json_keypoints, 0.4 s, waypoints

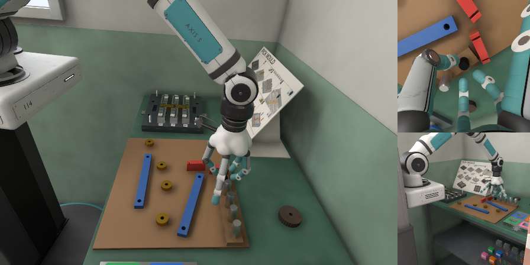R 665 -39 59, 0 0 -100, 99 10 1, 34, tips 0 -24 146, 112 -36 130, 14 20 146, -15 21 146, -112 -36 130. Base. Camera 601 -517 502, -3 83 -56, 99 9 8
{"arm": {"points": [664.5, -39.0, 178.9, 638.4, -41.6, 58.8, 691.7, -36.0, 59.1], "thumb": [0.0, -24.2, 146.0], "index": [111.6, -36.5, 130.2], "middle": [14.4, 19.9, 146.1], "ring": [-15.0, 20.7, 146.3], "little": [-111.7, -36.4, 129.9]}, "base": [0.0, 0.0, 0.000]}

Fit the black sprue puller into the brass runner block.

{"arm": {"points": [664.8, -39.0, 160.9, 638.8, -41.5, 40.8, 692.1, -35.9, 41.1], "thumb": [0.0, -24.0, 146.6], "index": [112.7, -37.1, 129.1], "middle": [14.3, 19.8, 146.7], "ring": [-15.0, 19.8, 146.4], "little": [-112.3, -36.2, 129.5]}, "base": [-0.2, 0.0, 0.000]}
